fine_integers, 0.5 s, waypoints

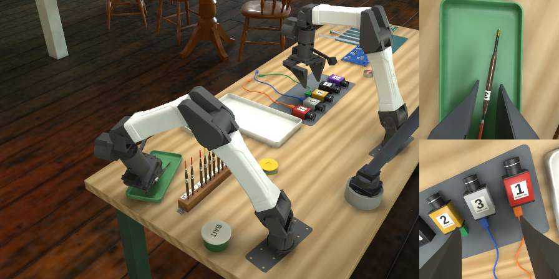R 398 -295 119, -3 0 -100, 5 100 0, 75. L 479 371 40, 16 -40 -90, -93 -37 1, 26. Camera -340 920 839, 59 -56 -58, -69 -72 -1
39820,-29482,11850,-852,-31082,60,7500,47911,37135,3957,23565,-15893,5256,2570

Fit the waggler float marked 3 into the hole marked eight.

39815,-29471,11848,-846,-31080,60,7500,47469,36911,1896,23590,-15921,5327,2570
